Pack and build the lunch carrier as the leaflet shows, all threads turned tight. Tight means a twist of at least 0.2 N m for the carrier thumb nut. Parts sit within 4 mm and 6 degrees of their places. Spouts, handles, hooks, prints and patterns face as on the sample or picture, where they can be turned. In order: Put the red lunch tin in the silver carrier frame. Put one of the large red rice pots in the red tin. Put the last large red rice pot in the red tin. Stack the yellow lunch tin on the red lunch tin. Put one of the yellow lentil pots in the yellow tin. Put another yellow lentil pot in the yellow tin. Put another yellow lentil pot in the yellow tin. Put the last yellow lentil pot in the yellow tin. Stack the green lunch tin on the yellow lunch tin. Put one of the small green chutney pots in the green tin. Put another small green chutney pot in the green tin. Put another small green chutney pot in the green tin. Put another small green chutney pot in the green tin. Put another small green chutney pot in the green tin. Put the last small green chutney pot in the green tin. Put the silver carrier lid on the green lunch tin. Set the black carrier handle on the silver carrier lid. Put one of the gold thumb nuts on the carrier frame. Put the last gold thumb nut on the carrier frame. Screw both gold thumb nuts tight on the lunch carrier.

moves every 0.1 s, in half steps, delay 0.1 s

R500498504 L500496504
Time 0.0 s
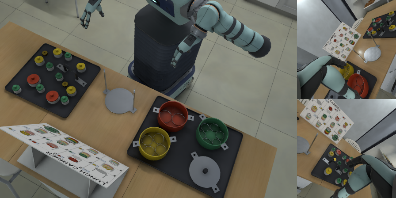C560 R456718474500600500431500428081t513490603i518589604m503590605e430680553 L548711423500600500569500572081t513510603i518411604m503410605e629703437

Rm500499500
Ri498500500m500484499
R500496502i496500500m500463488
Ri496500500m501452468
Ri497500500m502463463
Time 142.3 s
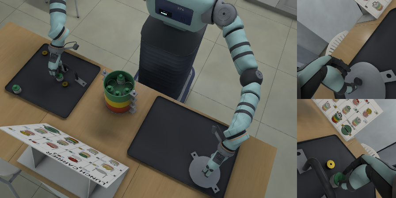C560 R413770437500600500463500407008t513523605i513552606m505537562e421695527 L580766328500600500556500583030t513482604i520439605m505439605e626726413

Rt499506500i500494500
Rt500502500i500496500
Rt500505498i500494497
R500496502t501509496i502490495m500500497
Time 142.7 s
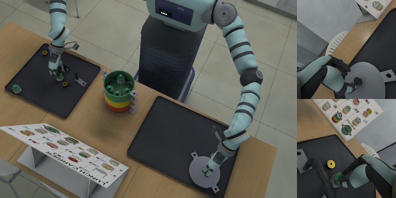C560 R413770438500600500463500407004t513526605i513549606m505537562e421695527 L580766328500600500556500583030t513482604i520439605m505439605e626726413

R502484502t501513495i502488494
R502468500i502489496
R506444499m500500497
R514420498
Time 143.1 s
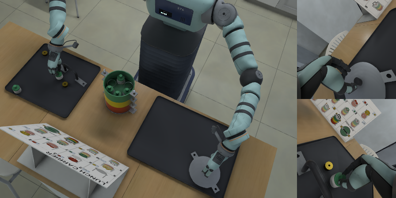C560 R413766437500600500463500407003t512527604i513548605m505537560e421694528 L580766328500600500556500583030t513482604i520439605m505439605e626726413

R529406495t502512497m500500497
R539400490e508466497
R554406486500494500500m500500497
R568414483500488500500
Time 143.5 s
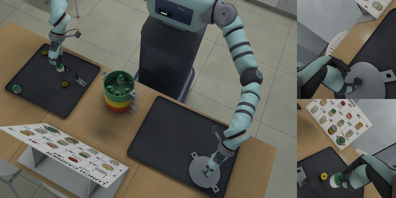C560 R419746435499600499464499407003t513527604i514548605m505537557e422688531 L580766328500600500556500583030t513482604i520439605m505439605e626726413

R579426480500482500500
R585436477500478500500m500500498
R591444476500478498500
R593450474500482498500
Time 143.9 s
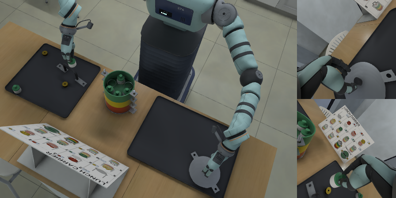C560 R437731431499600500477499403003t513527604i514548605m505537554e424683527 L580766328500600500556500583030t513482604i520439605m505439605e626726413

R595452474500484500500
R595450474500482500500
R595450474500482500500e522472442
R595452474500484500500
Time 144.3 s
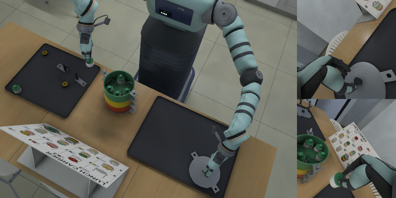C560 R458720424499600500490500400003t513527604i514548605m505537553e426679516 L580766328500600500556500583030t513482604i520439605m505439605e626726413

R595452476500482498500
R595456476500480498500
R591468476498476500500
R587488477498476500500
